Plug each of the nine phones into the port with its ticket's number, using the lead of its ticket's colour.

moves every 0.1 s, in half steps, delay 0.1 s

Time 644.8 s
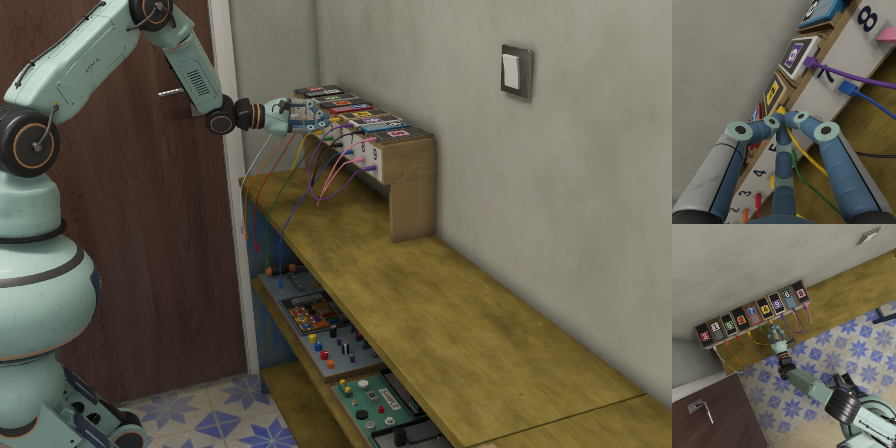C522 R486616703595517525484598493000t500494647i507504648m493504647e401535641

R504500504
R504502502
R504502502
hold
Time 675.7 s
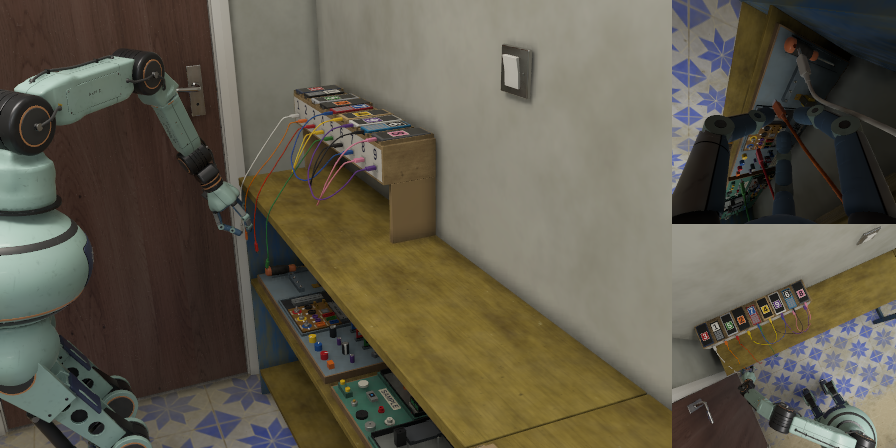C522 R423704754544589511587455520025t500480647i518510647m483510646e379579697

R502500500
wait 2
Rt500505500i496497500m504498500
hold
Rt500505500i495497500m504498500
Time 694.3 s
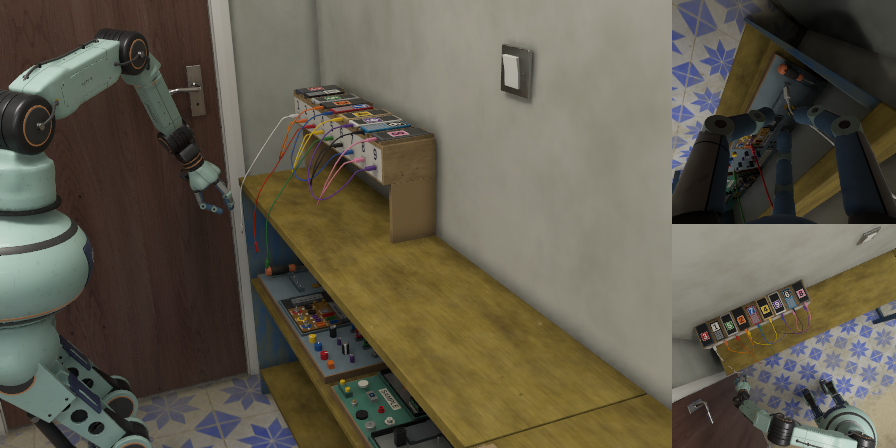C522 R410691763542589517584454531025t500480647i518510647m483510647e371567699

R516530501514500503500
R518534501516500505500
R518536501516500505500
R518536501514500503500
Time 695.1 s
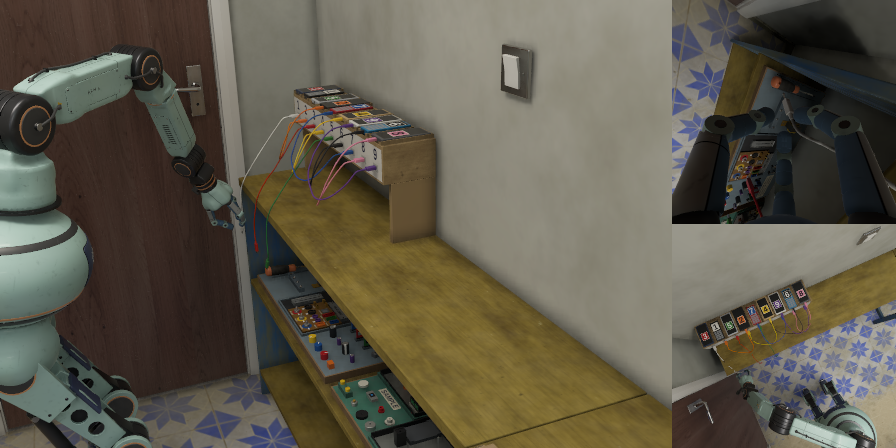C522 R417704764538586533586454522025t500480647i518510647m483510647e379577697

R519508509
R514504507
R508500503
R504500502
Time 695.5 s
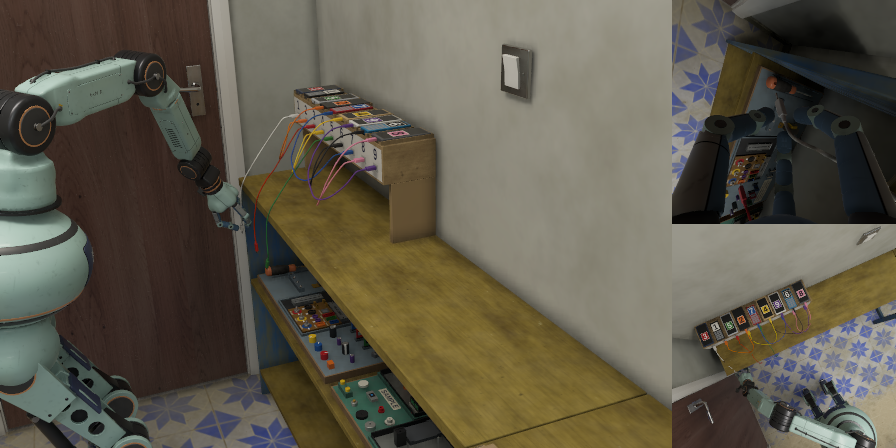C522 R420705766538586534586454521025t500480647i518510647m483510647e380579697

hold
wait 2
Rt500505500i495497500m505497500
hold
Rt500505500i495497500m505497500
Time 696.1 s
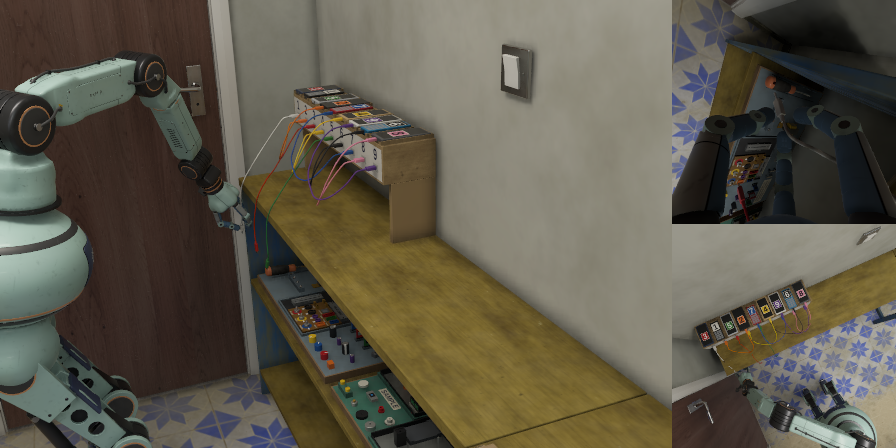C522 R420705766538586534586453521020t500482647i516509647m485509647e380579697

Rt500505500i495497500m505497500
Rt500505500i495497500m505497500
Rt500505500i495497499m505497499
Rt500505500i495497499m505497499
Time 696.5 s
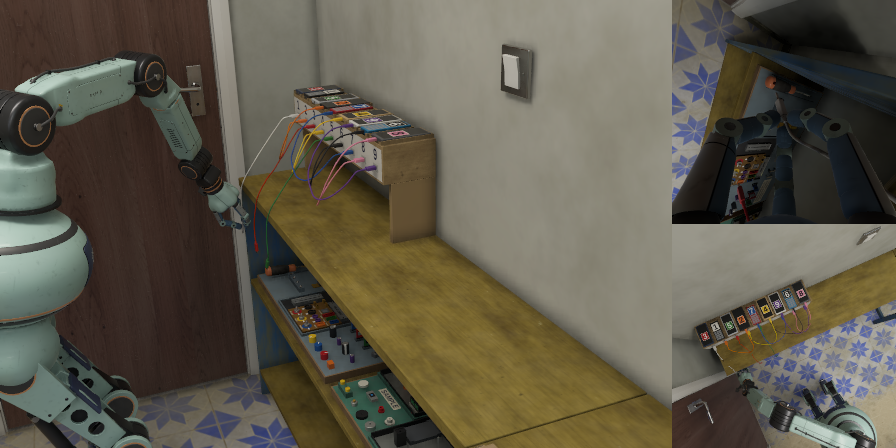C522 R420705766538586534586453521007t500488647i510506647m491506647e380579697

Rt500503500i495497500m505497500
Rt500500499i499499500m504497500
Rt500499499m505497499
Rt500506498i493496496m505497497
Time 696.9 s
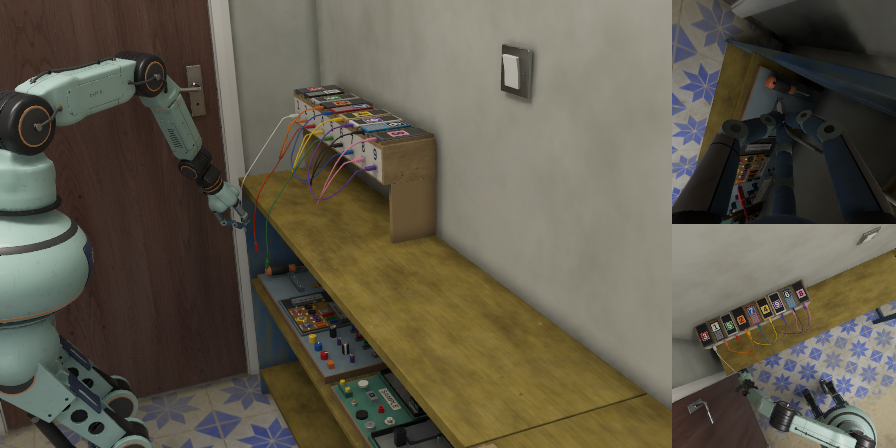C522 R420705766538586534586453521003t500489647i509505648m494503648e380579697

Rt500508497i490495494m506496495
Rt500507498i491496496m505497497
Rm505497497
hold
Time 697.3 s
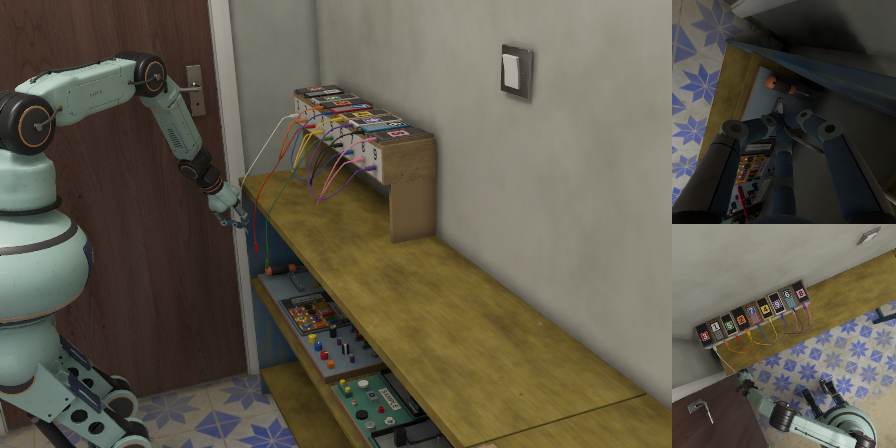C522 R420705766538586534586453521001t500492647i509505648m495503647e380579697

hold
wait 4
R498498500t500508496i488493493m509494494
R498496500t500510495i485491491m512493492
R498492498
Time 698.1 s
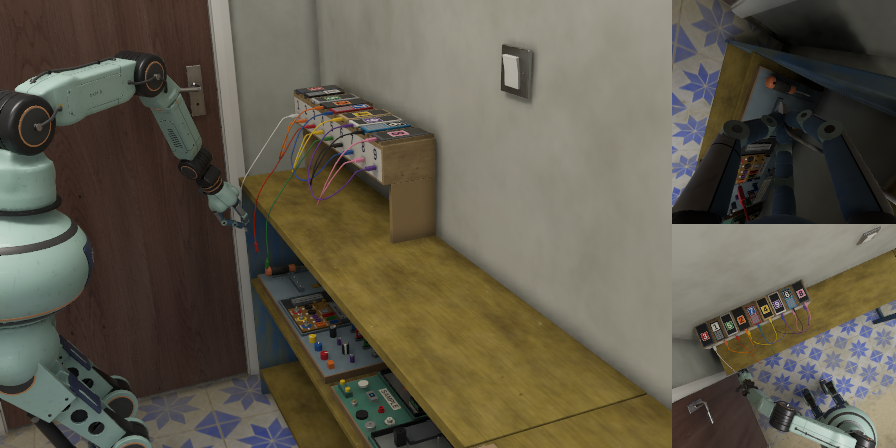C522 R420705766538586534586453521000t500492647i509505648m495503647e380579697

R496488498m512493492
R494480496
R494476496
R496484498
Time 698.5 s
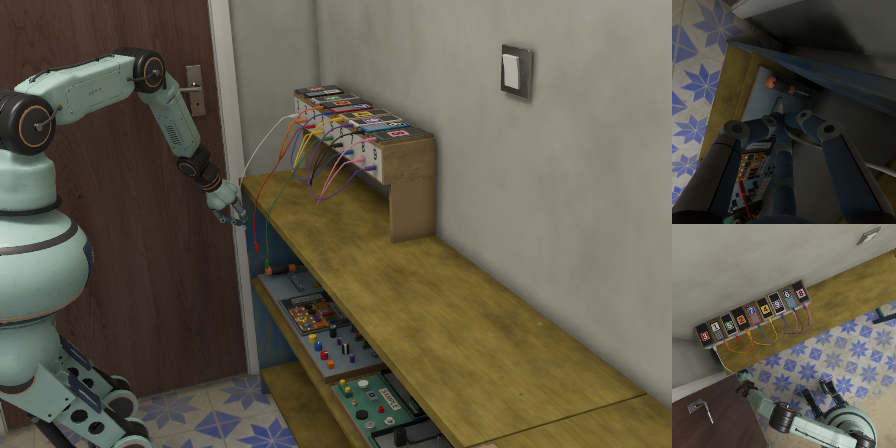C522 R419701766538586534586453521000t500492647i508505648m495503647e379575697

R500494500
hold
hold
R496494498498498500500
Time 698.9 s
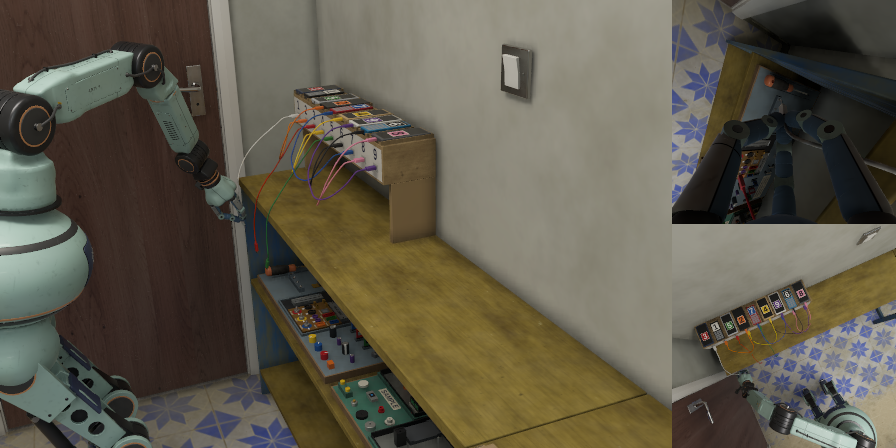C522 R419700765538586534586453521000t500492647i508505648m495503647e379574697

R494486496498494498500
R490476497496488494500
R484468495491484491500
R477456491487478487500
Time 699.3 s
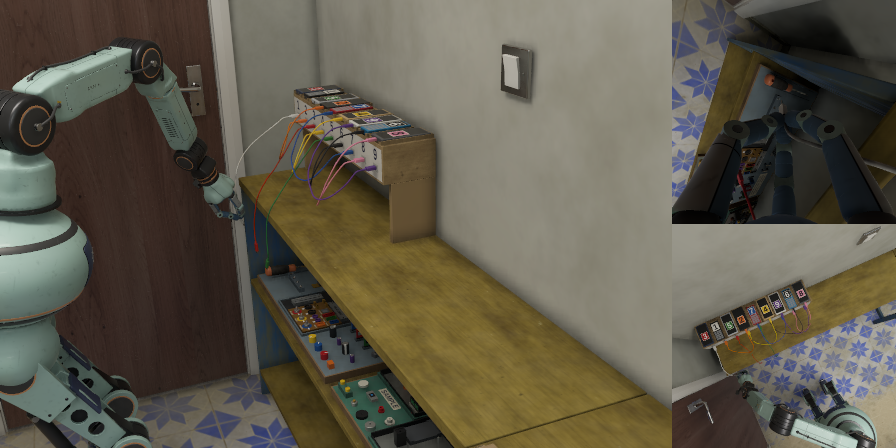C522 R417696765539586534583452528000t500492647i508505648m495503647e378569696

R473446490485474485500
R475444490485472485500t500511494i484491490m513492491
R477446491485472485500
R480450493485472483500t500510495i485492491m512493492
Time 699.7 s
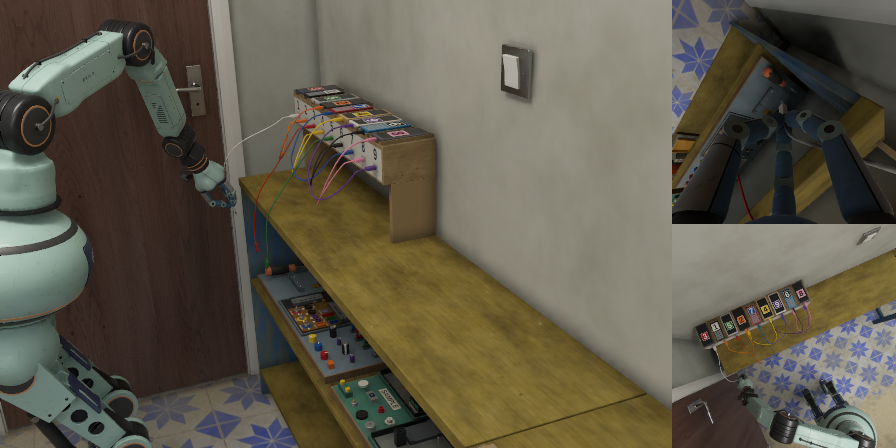C522 R412685763541585533570447548000t500492647i508505648m495503647e374557695

R484454493483472481500
R490460495483472481500
R492464499485474481500
R494466500485474479500
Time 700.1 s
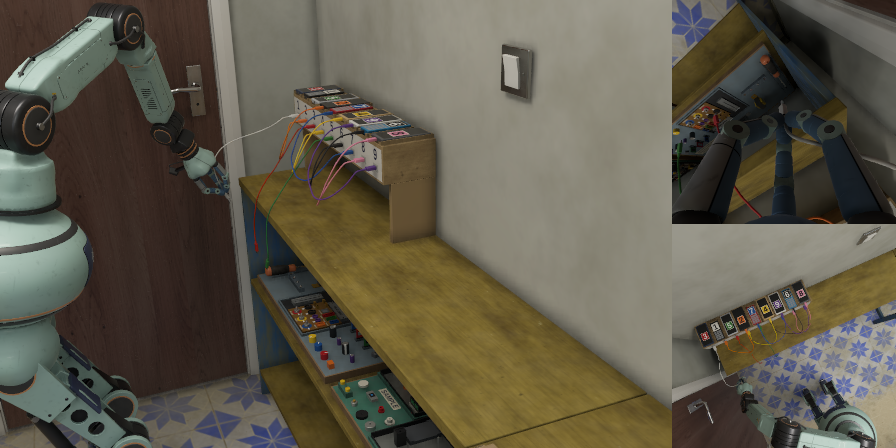C522 R409675762546583532550446568000t500492647i508505648m495503647e370549694

R494468498483474479500
R496466500483472479500
R496466500485472479500
R496466498485474479500
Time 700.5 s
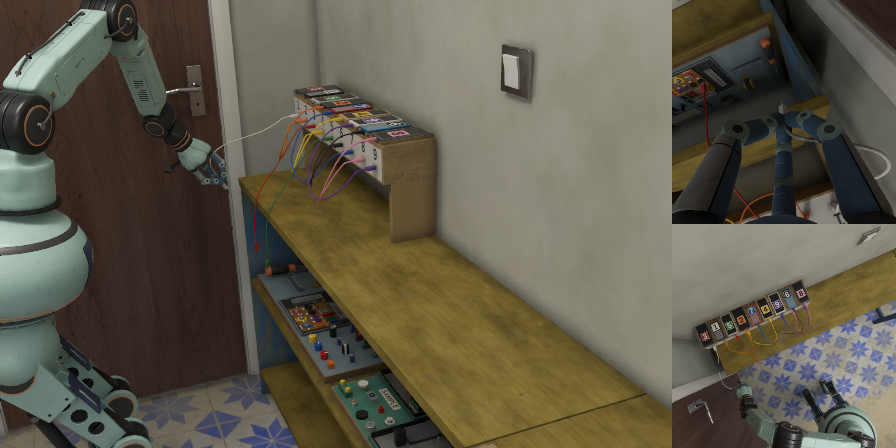C522 R408667762552579532526449582000t500492647i508505648m495503647e368545693

R496466498485474481500
R496468498483474479500
R496466500483474479500
R496468500485474479500
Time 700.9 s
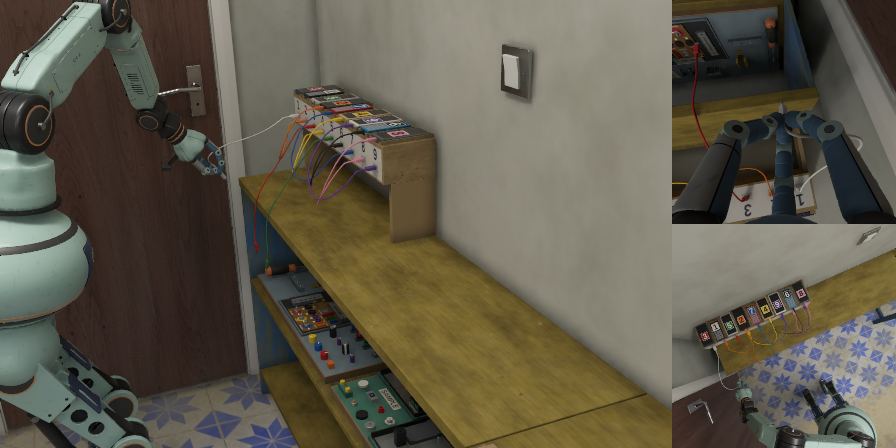C522 R407660762557575534501458591000t500492647i508505648m495503647e365540691

R496466500485474479500
R496466498483474479500
R496468498483474479500
R500468498483476479500
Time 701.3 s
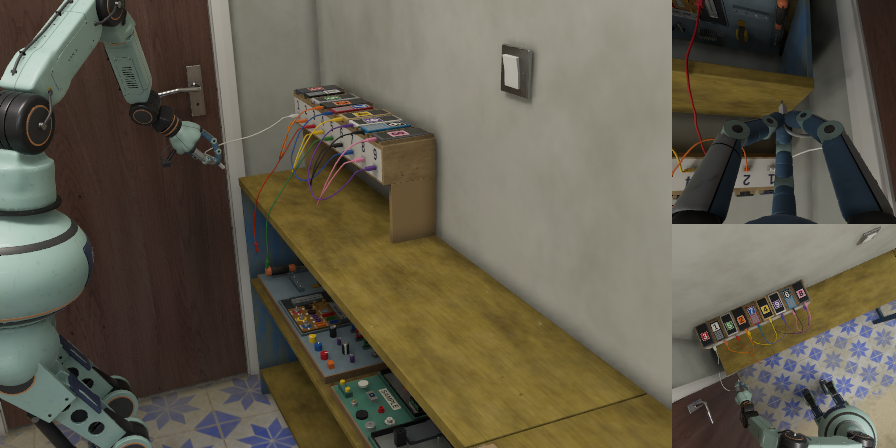C522 R407652761561570537477471593000t500492647i508505648m495503647e363536689

R504470498483478479500
R508468499480480477500
R510468499478480477500
R512470499478482477500
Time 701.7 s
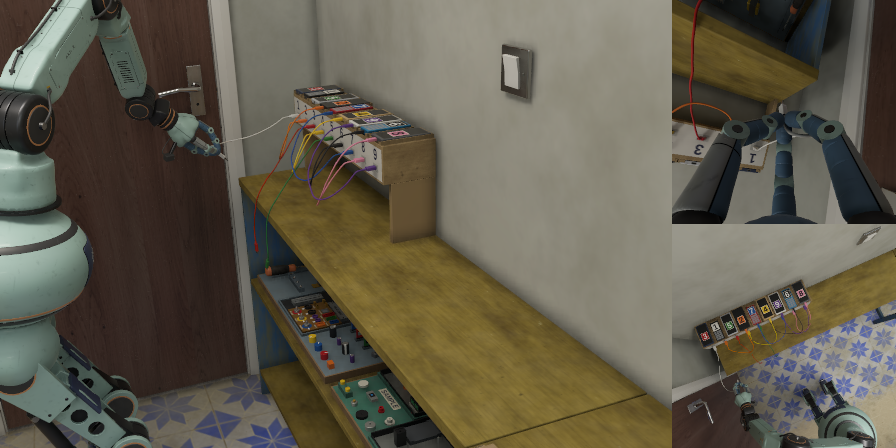C522 R408645761566565538458490590000t500492647i508505648m495503647e362532687

R514470499478482475500
R514468499478482473500
R514470497480484475500
R514470497478484475500
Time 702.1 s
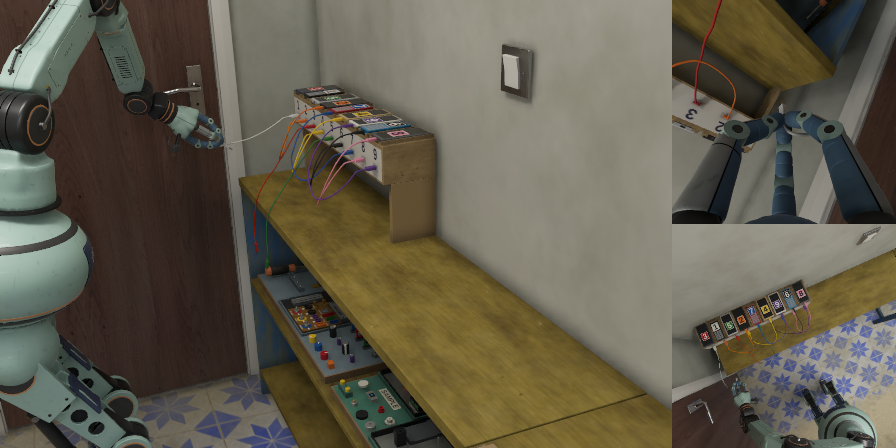C522 R411638761572559537446513583000t500492647i508505648m495503647e362530686

R516470499478482473500
R516470499478482473500
R516470499478484475500
R514470497478484475500
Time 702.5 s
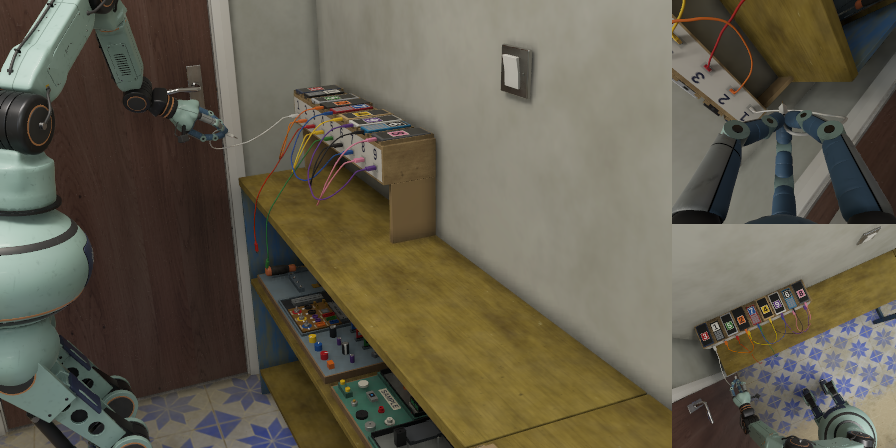C522 R415632761577551538440536572000t500492647i508505648m495503647e362529685

R514470497478482475500
R516470497478482475500
R516470499478484475500
R516470499480484475500
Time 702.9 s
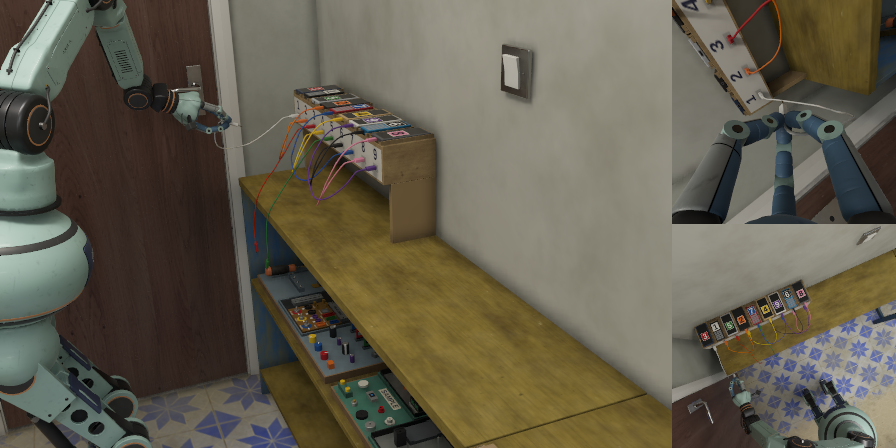C522 R418625760580543541441558556000t500492647i508505648m495503647e362527683

R518472499480484475500
R522476499478486473500
R526480500476488474500
R532484504476492474500
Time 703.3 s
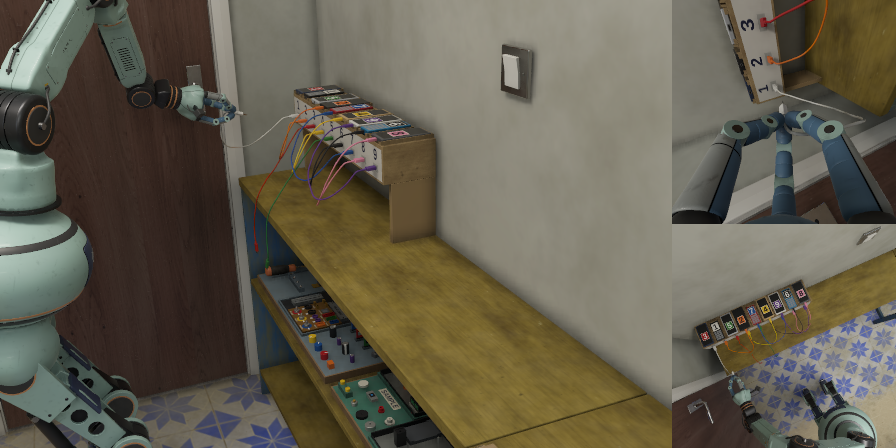C522 R422619760583535544448576538000t500492647i508505648m495503647e364526682

R536490504476494474500
R542494505476496472500
R545492507474496472500
R545494507474498472500
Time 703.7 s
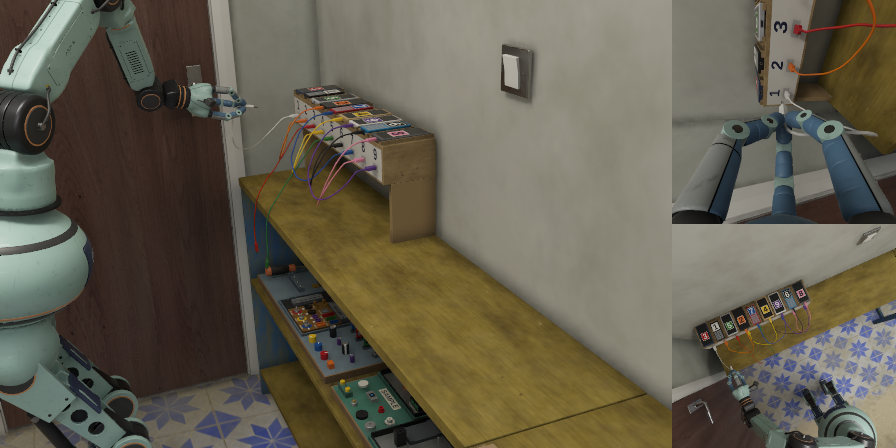C522 R431617761587526542463591520000t500492647i508505648m495503647e367530684

R544494505476498472500
R545498507478498475500
R547498507481498479500
R545500509485498483500
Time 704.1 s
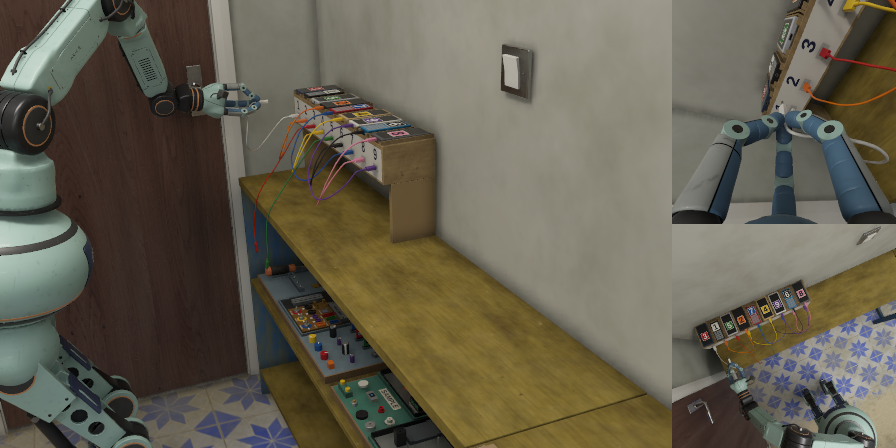C522 R441615762590516539481598503000t500492647i508505648m495503647e372536686

R545500511491498487500
R543504515495498492500
R543506515498500496500
R537504512
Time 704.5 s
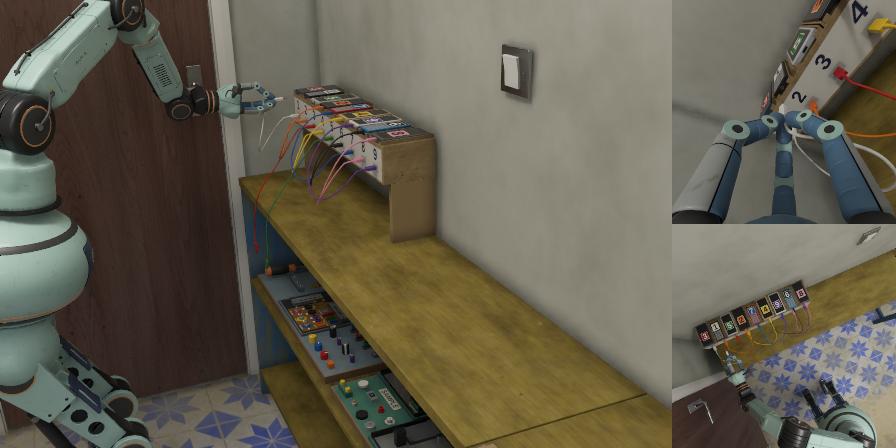C522 R450616765591511540490599496000t500492647i508505648m495503647e376542687

R529504510
R518502507
R512502505
hold
